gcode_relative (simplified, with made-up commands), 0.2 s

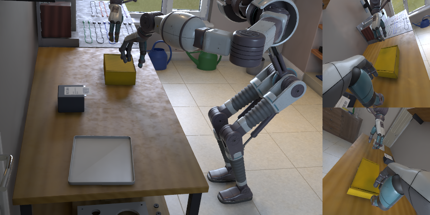R 741 -220 921, -1 -1 -100, 32 95 -1, 29, tips 22 36 152, 30 83 154, 6 86 154. L 702 127 928, 0 0 -100, -57 82 0, 59, tips 21 -18 153, 30 -98 155, 6 -98 154. Base. Camera 1028 1817 1633, -24 -85 -48, -97 22 9

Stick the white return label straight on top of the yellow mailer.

T1 G91 G1 X-0.1 Y-0.2 Z-0.3 A0.0 B0.0 C0.0 S37.6
T1 M100 (thumb) -0.8 -5.4 0.9
T1 M100 (index) 0.0 2.1 0.4
T1 M100 (middle) 0.0 1.3 0.0
T2 G91 G1 X0.0 Y0.0 Z0.0 A0.0 B0.0 C0.0 S59.5
